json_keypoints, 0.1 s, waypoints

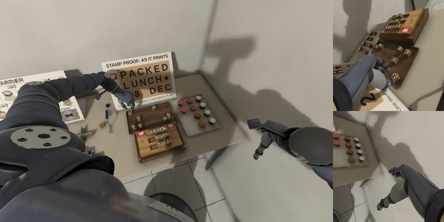R 458 -146 261, 0 0 -100, 100 0 0, 96, tips 15 -12 123, 21 106 124, 4 106 125, -13 107 122, -28 104 102. L 453 491 63, 1 0 -100, -25 97 0, 12, tips 15 -28 125, 16 -66 125, 7 -44 74, -10 -40 66, -22 -39 59. Base. Head 29 52. Camera 115 37 708, 53 30 -79, 49 -87 0
{"right": {"points": [457.6, -146.4, 380.8, 399.6, -146.3, 260.8, 515.6, -146.4, 260.8], "thumb": [14.9, -12.0, 123.1], "index": [21.1, 105.7, 124.2], "middle": [3.9, 106.3, 125.3], "ring": [-12.5, 106.7, 121.6], "little": [-28.1, 104.4, 102.2]}, "left": {"points": [452.1, 491.3, 182.9, 449.0, 506.4, 62.8, 456.9, 475.6, 63.0], "thumb": [15.2, -27.9, 124.5], "index": [15.6, -65.8, 125.4], "middle": [6.6, -43.5, 73.8], "ring": [-10.0, -40.0, 65.9], "little": [-21.6, -39.3, 59.4]}, "base": [0.0, 0.0, 0.000], "head": [0.514, 0.912]}

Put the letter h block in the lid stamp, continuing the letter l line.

{"right": {"points": [458.1, -146.3, 380.6, 400.1, -146.2, 260.6, 516.1, -146.3, 260.5]}, "left": {"points": [452.9, 491.1, 170.0, 449.6, 506.1, 50.0, 457.2, 475.6, 50.1], "thumb": [15.4, -27.9, 124.5], "index": [15.5, -65.6, 125.4], "middle": [6.6, -43.6, 74.0], "ring": [-10.4, -40.2, 65.3], "little": [-21.2, -39.1, 59.4]}, "base": [0.0, 0.0, -0.001]}
